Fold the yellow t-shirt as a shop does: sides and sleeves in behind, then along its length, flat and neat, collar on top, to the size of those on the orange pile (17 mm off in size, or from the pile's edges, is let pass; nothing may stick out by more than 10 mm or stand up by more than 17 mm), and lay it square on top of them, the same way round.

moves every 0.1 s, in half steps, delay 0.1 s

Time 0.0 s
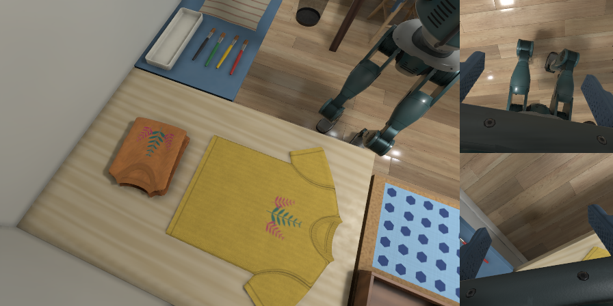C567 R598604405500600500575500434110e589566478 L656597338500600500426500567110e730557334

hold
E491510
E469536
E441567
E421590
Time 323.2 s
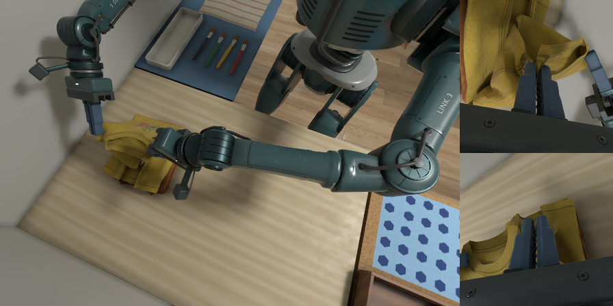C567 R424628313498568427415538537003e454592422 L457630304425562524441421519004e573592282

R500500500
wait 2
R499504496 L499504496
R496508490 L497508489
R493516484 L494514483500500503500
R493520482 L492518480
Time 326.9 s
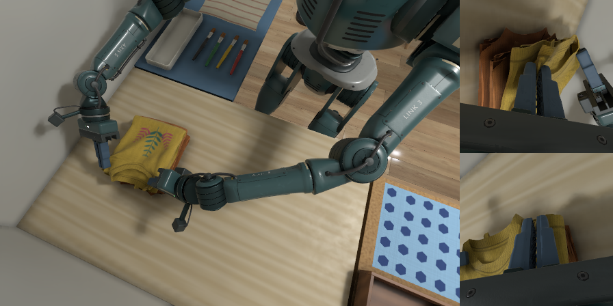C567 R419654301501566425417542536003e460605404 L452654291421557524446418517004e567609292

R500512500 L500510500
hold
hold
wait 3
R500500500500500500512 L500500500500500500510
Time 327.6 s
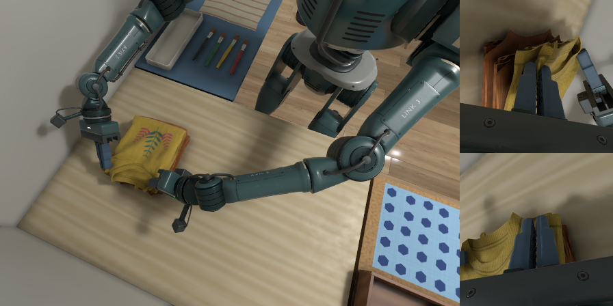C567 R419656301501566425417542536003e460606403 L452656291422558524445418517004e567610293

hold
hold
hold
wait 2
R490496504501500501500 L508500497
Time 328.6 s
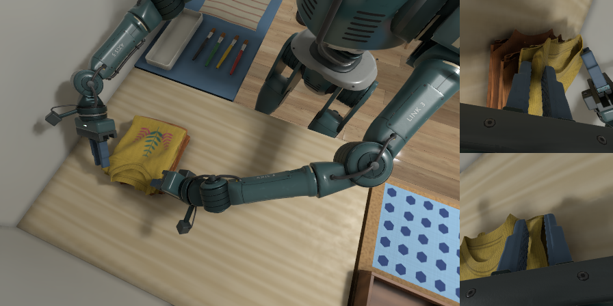C567 R416654302500567426416540536019e460605403 L455655290422557524445418517014e571610290

R496458513507488513504 L531482494500500500505
R501458513507484513500 L525486494
R504462513506478511505 L520488497501500501506
R507466513506476511500 L517490500
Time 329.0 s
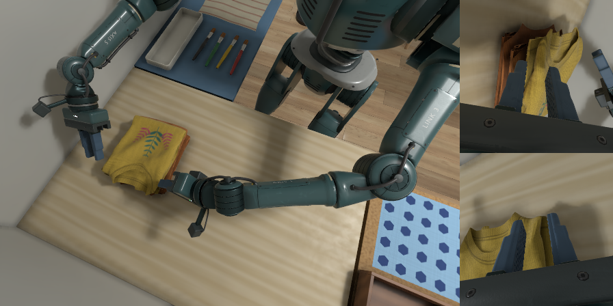C567 R415647304500570429410532531026e458600405 L462652289422557525446418517023e579609283

R508468511507474510505 L516490501501500501505
R508468511507474510500 L516490501
R510472513506474509506 L513492501500500500506
R510472516504474510500 L513492501
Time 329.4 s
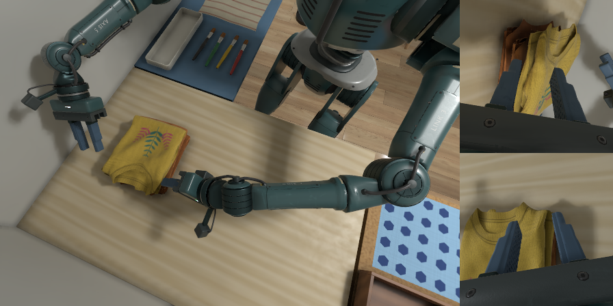C567 R416639307507574433404523516036e457596405 L465650288421556525446417517034e583608281

R511472517506474511505 L511492503500502503505
R511472517507474510500 L511494503
R511476517507474510505 L511494503501500501506
R513476516506474509500 L511494503
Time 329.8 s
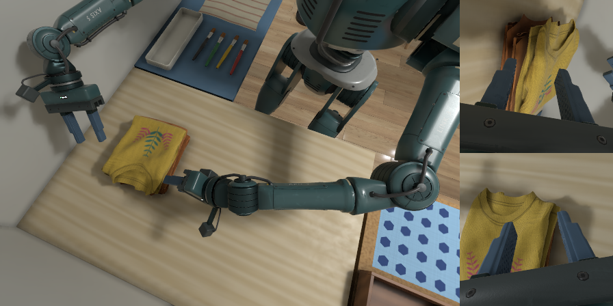C567 R419633311514578439401514495047e456592405 L468648289421555526448417517045e586608279

R511478517506474509505 L510494504500500500506
R511478517506474511500 L510496501
R511478517506474511505 L510496501500500503505
R511480517504474510500 L511494503
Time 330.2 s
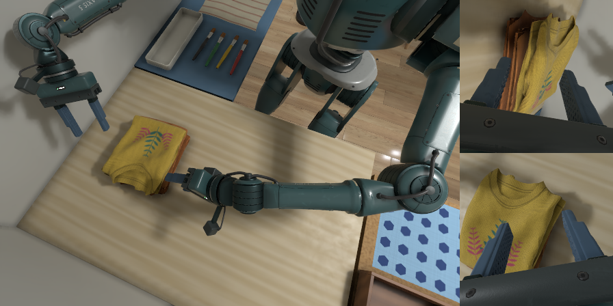C567 R422628315519581445403507477057e455589405 L470647289421555525448417517057e589607278

R513480516503474508504 L510496504501500501504
R513482516501474510500 L508496503
R511482517497476511504 L510496504501500501504
R511482517497476511500 L511496503
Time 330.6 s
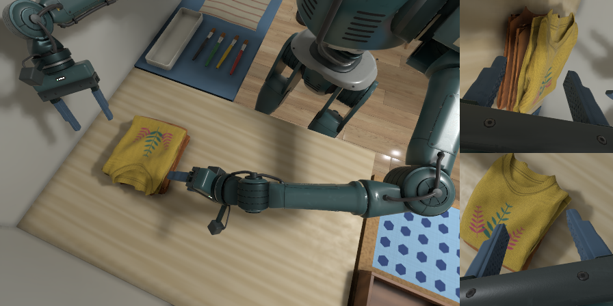C567 R424623318523584451409500459066e455586406 L473646290420554526449416516066e591607277

R511480517496474510504 L511498503500500500505
R511480514496474510500 L510498501501500501500
R511484517497474511505 L508496503500500503504
R511484517497474511500 L510498504
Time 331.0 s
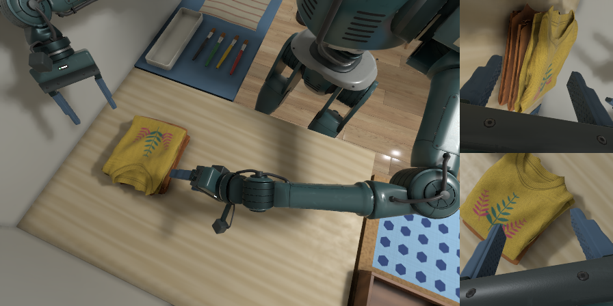C567 R427619322525585453419492443074e454585409 L475645291419553526450415516075e594607276

R511484517496474510504 L511498503500500500504
R513484518496474510500 L508498503501500501500
R513484518497474511504 L508496503501500501504
R513484518497474511500 L510498504
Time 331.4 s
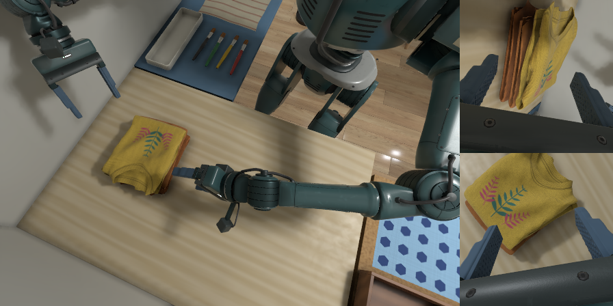C567 R429616325526585455432483428083e454584413 L477645291419552526450415516083e596606275

R513486518497474511504 L510498501500500503505
R513488518496474510500e497486517 L508498503
R514488517496474510505e499488516 L507498504500500500504e507492496
R513488518496474510500 L508498503500500500500e507492496
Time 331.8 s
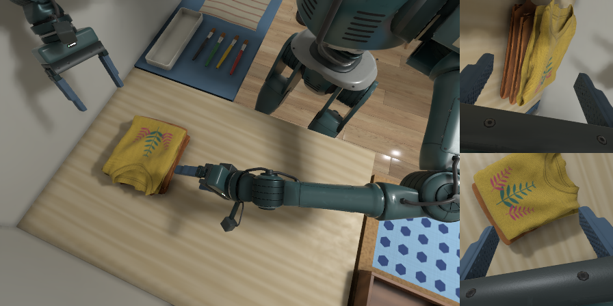C567 R432613329527587458449476417091e453582416 L479644292418551526452414516092e599607274

R513490518499476510503 L508498503501500501503e508496497
R513492516499478510500 L507500504
R511492514497480508500 L506500503
R507494513497486506500 L504500501
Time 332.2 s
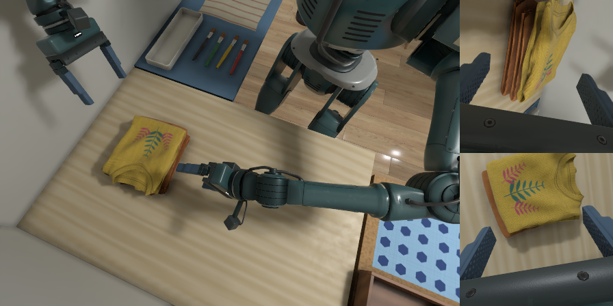C567 R435611333528588461467471410099e453581419 L481644293418550526452413515099e600605274

R504498507500490503500
R503500503
hold
hold
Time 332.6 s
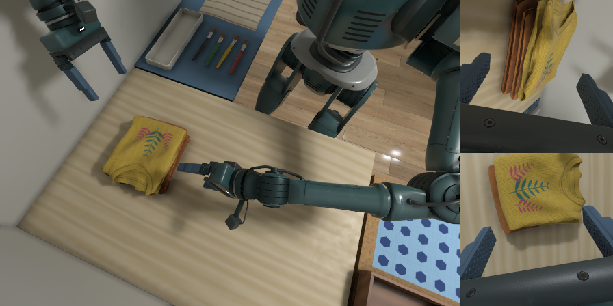C567 R436610335528588463475469408099e453581420 L481644293418550526452414515099e601605273

hold
R497504494499506499497
R496508490500514497500
R493514487501520496495
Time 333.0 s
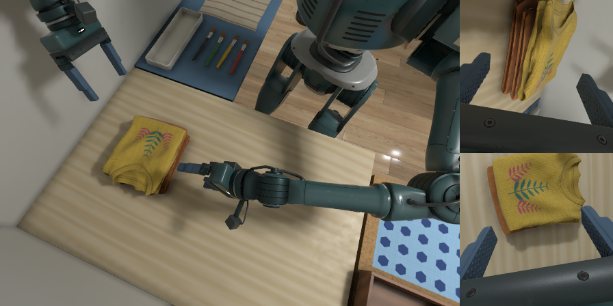C567 R436610334528588462472469409096e453581420 L481644293418550526452414515099e601605273

R492518483503524494489 L500500500500500503500
R492520480503528494500
R493520479503530494494 L501500501500500500500
R493520482503528494500
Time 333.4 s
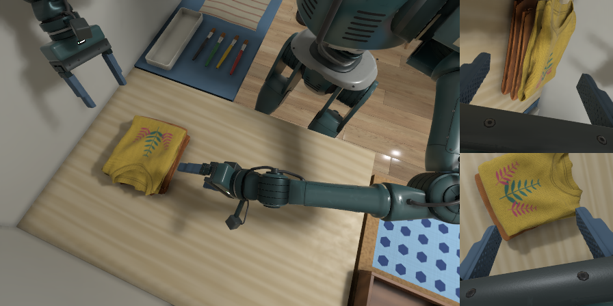C567 R434614331524588459454473415080e453583419 L481644293417549526453413515099e601606274

R493520482501528493494 L500500500
R492520480501528493500
R492520480503528494493
R493520482503528494500
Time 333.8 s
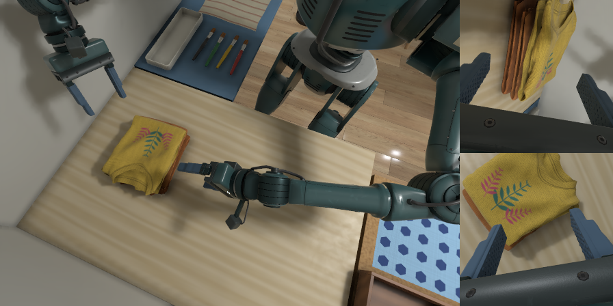C567 R432618326519588456436477427068e453584418 L481644293417550526453413515099e601605273

R494520483503530494494
R493520484503530494500
R493518482503528494494
R493520482503528494500
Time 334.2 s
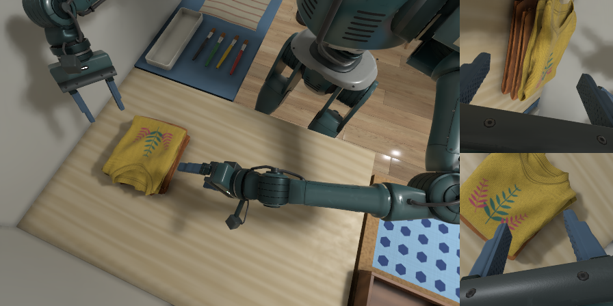C567 R431622323514588454422481440060e454585416 L481644293417550526453413515099e601605273

R494520483503528494494
R493520484501528493500
R493520484500528494494
R494520483501528496500
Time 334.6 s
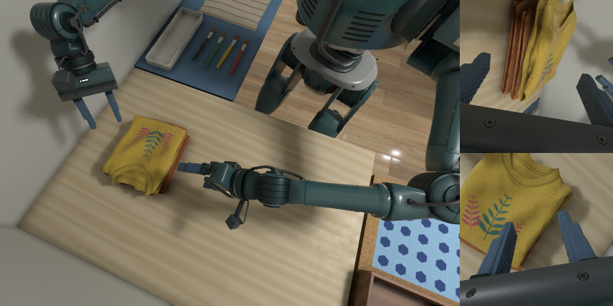C567 R430626319509588454411487457048e454587414 L481644293417550526453413515099e601605273

R497518483500528497494
R496516482499530496500
R496516484499530496493
R494516483499528496500
